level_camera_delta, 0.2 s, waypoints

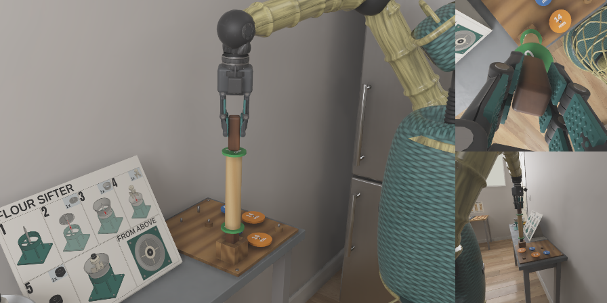R 22 413 1289, 0 100 0, 100 0 -2, 27. Camera 1602, 0 35 94, 100 -1 0

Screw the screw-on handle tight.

R500500500500554501491
